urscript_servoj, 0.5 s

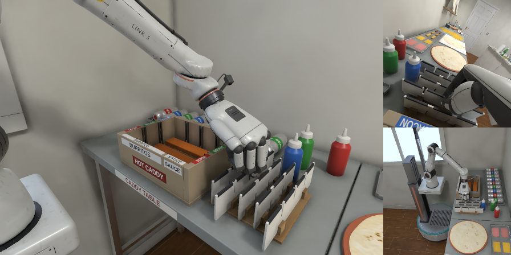R joints 21 13 115 -68 52 102, 548 -313 956, 17 -5 -98, -10 -99 4, 0, tips 21 56 177, 23 77 178, 9 62 104, -14 57 92, -30 55 83. Torso joints 502. Base. Camera 96 -541 1263, 67 64 -36, 69 -73 -1
servoj([0.3621, 0.2297, 2.0072, -1.1858, 0.9141, 1.7763])
rq_move(255)
set_thumb([0.021, 0.056, 0.177])
set_index([0.023, 0.077, 0.178])
set_middle([0.009, 0.062, 0.104])
set_ring([-0.014, 0.057, 0.092])
set_little([-0.030, 0.055, 0.083])
set_torso([0.502])
set_base([0.000, 0.000, 0.0000])

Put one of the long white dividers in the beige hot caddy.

servoj([0.3604, 0.1702, 1.9676, -1.1342, 0.9879, 1.6488])
set_thumb([0.022, 0.062, 0.175])
set_index([0.024, 0.073, 0.177])
set_middle([0.009, 0.061, 0.095])
set_ring([-0.014, 0.058, 0.084])
set_little([-0.030, 0.057, 0.076])
set_base([0.000, 0.000, -0.0001])
